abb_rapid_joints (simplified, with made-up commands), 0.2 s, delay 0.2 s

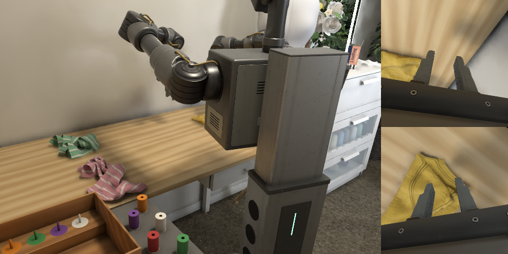R joints 100 -1 -119 46 -61 30 -100, 695 -61 891, 9 20 -98, 91 -42 0, 36. L joints 111 18 -117 86 -61 11 97, 633 148 931, 22 -9 -97, 88 45 16, 34. Torso joints 665. Base. Camera -791 568 1392, 87 -32 -39, -33 -94 4
T_ROB_R: MoveAbsJ [100.0,-1.1,-119.3,46.0,-60.7,30.3,-100.3], v10, fine, tool0;
T_ROB_R: g_MoveTo 35.7;
T_ROB_L: MoveAbsJ [110.6,17.5,-117.1,86.3,-61.1,10.8,96.7], v10, fine, tool0;
T_ROB_L: g_MoveTo 34.0;
Set_torso [664.8];
Set_base [0.0,0.0,0.0];

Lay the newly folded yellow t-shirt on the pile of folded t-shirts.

T_ROB_R: MoveAbsJ [100.6,0.5,-123.1,46.7,-58.9,34.3,-108.9], v80, fine, tool0;
T_ROB_R: g_MoveTo 42.6;
T_ROB_L: MoveAbsJ [108.2,10.5,-116.4,78.2,-61.7,14.2,95.3], v200, fine, tool0;
T_ROB_L: g_MoveTo 37.1;
